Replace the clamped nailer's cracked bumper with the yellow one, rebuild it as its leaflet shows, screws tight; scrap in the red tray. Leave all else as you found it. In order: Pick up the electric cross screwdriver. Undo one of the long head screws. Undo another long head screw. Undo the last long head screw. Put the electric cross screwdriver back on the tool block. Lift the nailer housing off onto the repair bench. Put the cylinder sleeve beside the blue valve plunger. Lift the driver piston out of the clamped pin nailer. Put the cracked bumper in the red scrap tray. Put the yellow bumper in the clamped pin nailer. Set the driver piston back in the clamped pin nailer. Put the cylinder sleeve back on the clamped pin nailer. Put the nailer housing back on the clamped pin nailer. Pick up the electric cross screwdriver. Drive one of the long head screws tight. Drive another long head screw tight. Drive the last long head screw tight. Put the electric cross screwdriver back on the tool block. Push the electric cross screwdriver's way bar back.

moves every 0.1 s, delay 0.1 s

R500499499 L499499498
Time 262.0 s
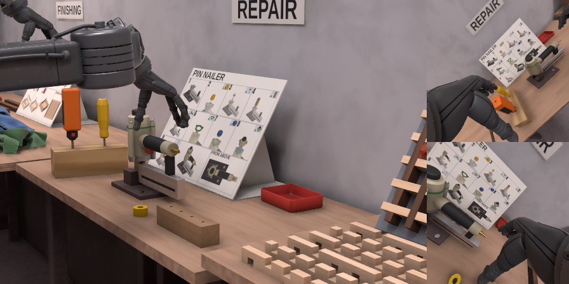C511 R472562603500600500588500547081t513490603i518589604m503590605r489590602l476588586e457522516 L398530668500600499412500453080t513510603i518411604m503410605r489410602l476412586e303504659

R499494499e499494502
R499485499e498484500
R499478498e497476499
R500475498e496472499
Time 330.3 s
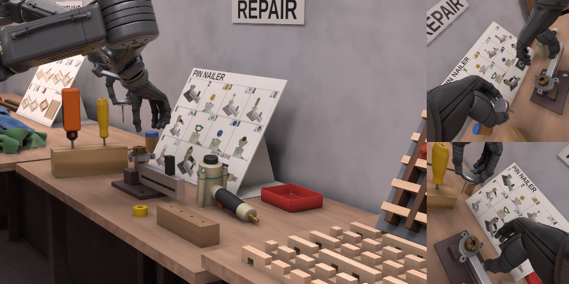C511 R462570647500600500562500579044t513511605i518568605m504568605r490568602l476570592e463507556 L444560681501600500400500492023t512479605i518443606m503444605r489451602l477448591e358500719

R490518510 L493501514t502483495i499511497
R495516504 L496501507500500501500t502482495
R498513501 L498500503
hold
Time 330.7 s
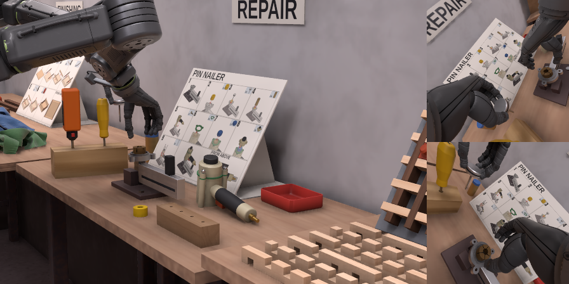C511 R457576652500600500564500577044t513511605i518568605m504568605r490568602l476570592e463509564 L442560686501600500400501493023t512479604i518443606m503444605r489451602l477448591e353502721

Lt502483495
R499501499
hold
hold
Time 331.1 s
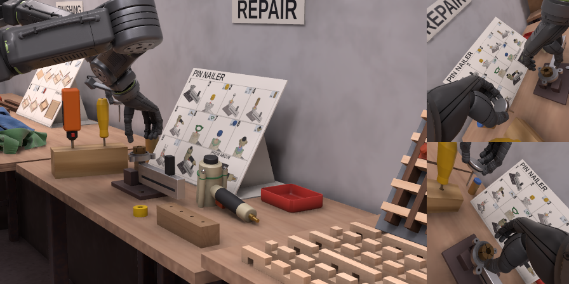C511 R457578652500600500564500577044t513511605i518568605m504568605r490568602l476570592e463510564 L441560687500600500400500493023t512479604i518443606m503444605r489451602l477448591e353502721

hold
hold
hold
L500499498t501484496
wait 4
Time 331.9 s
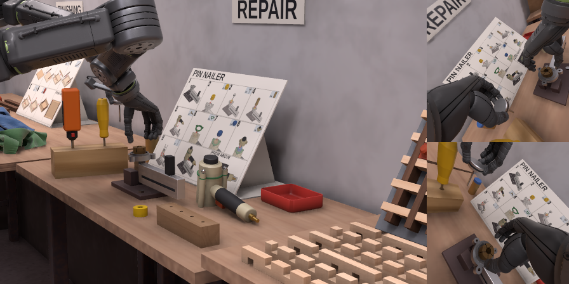C511 R457578652500600500564500577044t513511605i518568605m504568605r490568602l476570592e464510564 L442560686500600500400500493023t512479604i518443606m503444605r489451602l477448591e353502721

R498507499 Lt501485496i500510497
R498515499
R498518498
R499516499
R499511499
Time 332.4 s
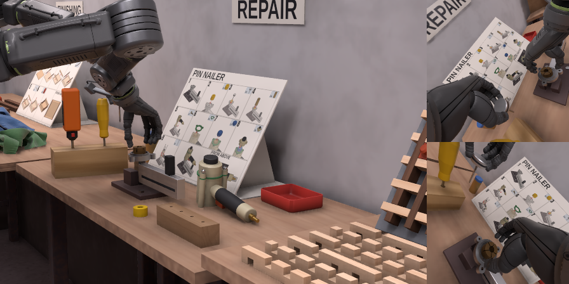C511 R457581652500600500564500577044t513511605i518568605m504568605r490568602l476570592e464512565 L442560686500600500400500493023t512479604i518443606m503444605r489451602l477448591e353502721

hold
hold
hold
Lt502484496
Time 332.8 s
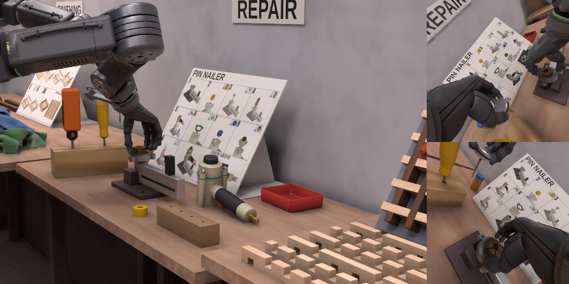C511 R457584652500600500564500577044t513511605i518568605m504568605r490568602l476570592e464514565 L442560686500600500400500493023t512479604i518443606m503444605r489451602l477448591e353502721

hold
Rt500506500i500494500m500495500r500494500l500495500
R499499499t500512500i500489500m500489500r500489500l500490500
Rt500512500i500488500m500488500r500488500l500489500
Rt500505499i500498500m500499500r500495500l500494500
Rt502519494i499491497m500496498r500496500l501495500
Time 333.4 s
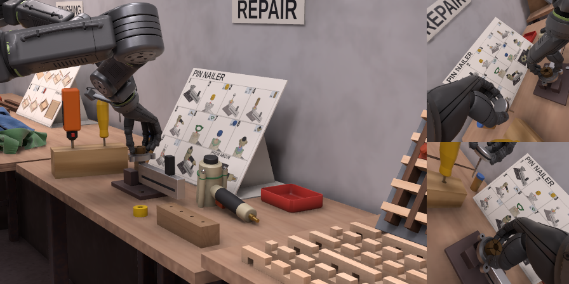C511 R457584652500600500564500577026t513520605i518559605m504559605r490559603l476561592e464514565 L442560686500600500400500493023t512479604i518443606m503444605r489451602l477448591e353502721

Rt504533486i499482494m500492497
Rt505539479i499475491m500488496
Ri499474490
Rt505536480i499472489m501487495r500497500l500498500
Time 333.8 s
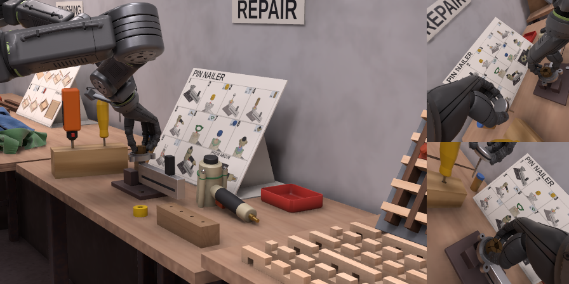C511 R457584652500600500564500577020t513526603i518559605m503558605r490555603l477556592e464514565 L442560686500600500400500493023t512479604i518443606m503444605r489451602l477448591e353502721

Rt505533483i500473490m501488496
Rt503527488i503479494m501490497
Rt503521492i498484495m500492497
Rt506515495i494489496m500495498
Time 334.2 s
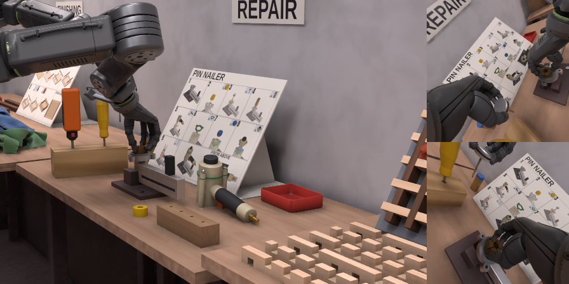C511 R457584652500600500564500577018t510526603i523557605m504557605r490552603l477555592e464514565 L442560686500600500400500493023t512479604i518443606m503444605r489451602l477448591e353502721

Rt506509498i496491498m500496499
R499498499t505506499i498493499m500498500
R499491499t503506499i498491498
R499483499t501508498e497488500
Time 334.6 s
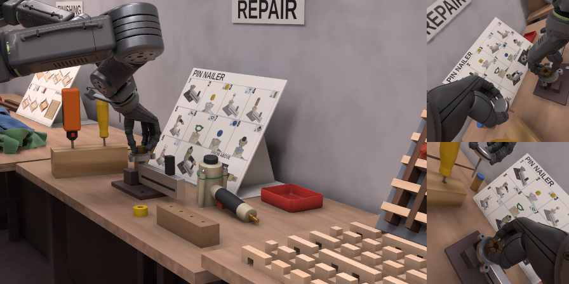C511 R457584652500600500564500577021t513524604i518559606m503556605r490552603l477554592e464514565 L442560686500600500400500493023t512479604i518443606m503444605r489451602l477448591e353502721

R499478500m501500500
R501476498500501500500t500510498
R507476491500502500500t500511497m501499499
R517476482500504500500t500512497i500490497
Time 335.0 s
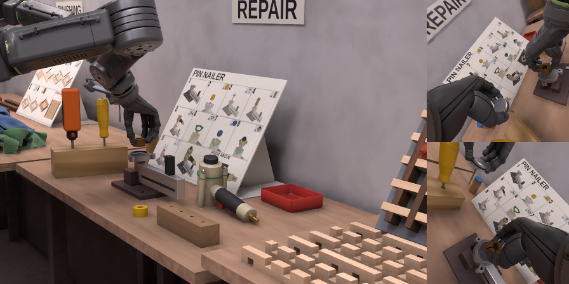C511 R457578652500600500564500577022t513523604i517558606m503556605r490552603l477554592e464510564 L442560686500600500400500493023t512479604i518443606m503444605r489451602l477448591e353502721

R531478470500506500500
R543482460500508500500t501513496m500498499e496498453
R553488456500510500500t502514496i499489497m500497499e494500452
R558493455500512500500t503517495i499488497 Le501498499
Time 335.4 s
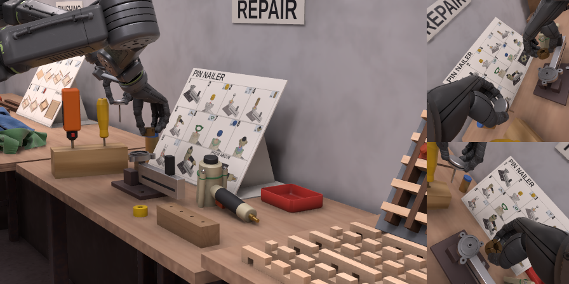C511 R465571644500600500568500573022t512523604i518558605m504557605r490552603l477554592e462508554 L442560686500600500400500493023t512479604i518443606m503444605r489451602l477448591e353502721

R562497458500513500500t503520493i499486496m500496499 Lt503484496i499511497
R564500461500514499500t503522492i499485496m500495499
R566503465500514499500t503522492i499484495
R568506468499515499500m501494498
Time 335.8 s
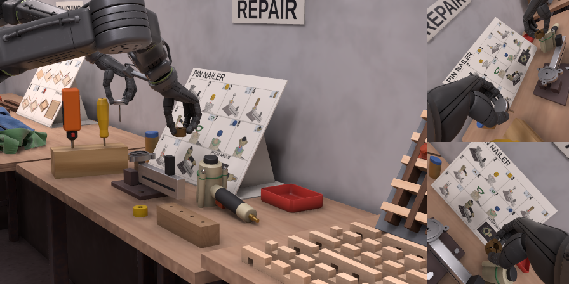C511 R484570630499600501577500563020t512524604i518558605m503556605r490552603l477554592e460509541 L442560686500600500400500493023t513479605i518443606m503444605r489451602l477448591e353501720

R569509472499515499500t503520493e502508500
R569512476499515499500t502518494i499484495m501495498e504506509
R569515480500514499500t502517494i499485495
R568518484500514499500t502516495i499486496m500496499
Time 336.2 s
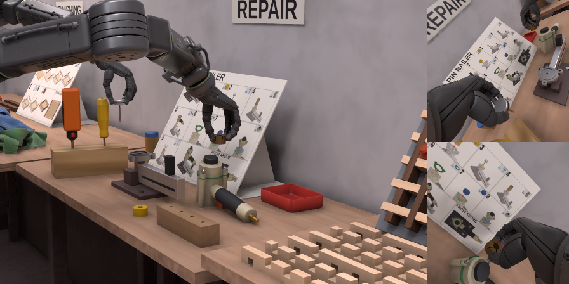C511 R507572620499600500587501550020t513524604i518558605m503556605r490552603l477554592e460512538 L442560686500600500400500493023t513479605i518443606m503444605r489451602l477448591e353501720

R564521488500513499500i499487496
R558523492500511499500
R550526495500510498500
R543528498500508498500
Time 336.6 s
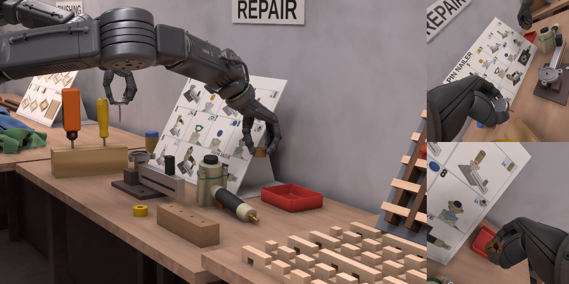C511 R528579615499600500593501537021t512524604i518558605m503556605r490552603l477554592e463517546 L442560686500600500400500493023t513479605i518443606m503444605r489451602l477448591e353501720

R534529500500507498500
R525529501500506499500 Lt501485496i499510497
R516528502
R509526502500503499500
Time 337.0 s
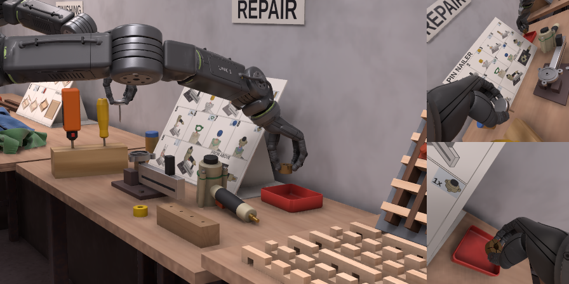C511 R541588614499600500596501529021t512524604i518558605m503556605r490552603l477554592e465524556 L442560686500600500400500493023t513479605i518443606m503444605r489451602l477448591e353501720

R503521502
R500515501e501509511
R499508500500501499500e500504507 Lt501484495i499511497
Re500502505
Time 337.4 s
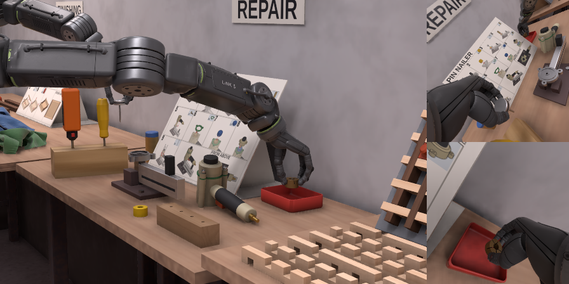C511 R543596614499600500596501527021t512524604i518558605m503556605r490552603l477554592e466529561 L442560686500600500400500493023t513479605i518443605m503444605r489451602l477448591e353501720

hold
Lt501482495i499512497m500506498
Lt501481495
Li499513496
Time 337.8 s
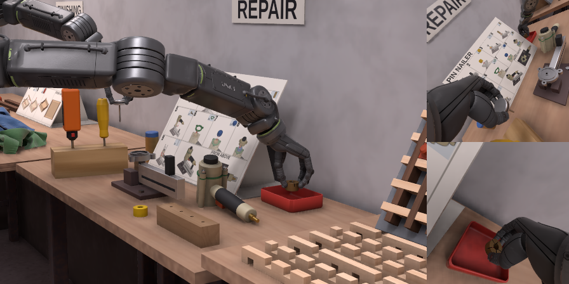C511 R544597614500600500597500526021t512524604i518558605m503556605r490552603l477554592e466529561 L442560686500600500400500493023t513479604i518443606m503444605r489451602l477448591e353501720

R498499500
R498501500 Lt501484496i499512497
R497509500 Lt501485496i499511497
R495518500 Lm501505498
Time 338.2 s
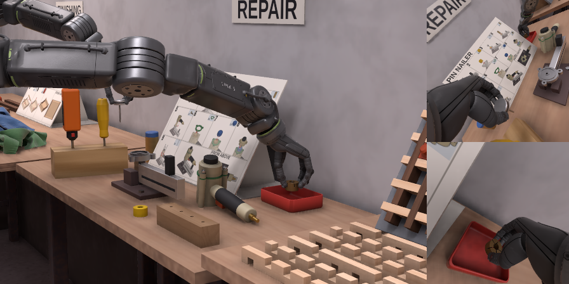C511 R543597614500600500597500526021t512524604i518558605m503556605r490552603l477554592e466529561 L442560686500600500400500493022t512479604i518443606m503444605r489451602l477448591e353501720

R495521500 Lt501485496i499510497
R497518499 Lt501486496
R498511499 Lm500505498
hold
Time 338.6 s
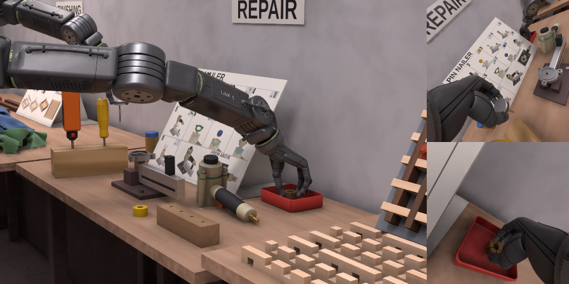C511 R543603614500600500597500526021t512524604i518558605m503556605r490552603l477554592e466532562 L442560686500600500400500493023t512479604i518443606m504444605r489451602l477448591e353501720

Lt502484496
Lt502482495i499511497m500506498
Lt502481495i499512497
hold
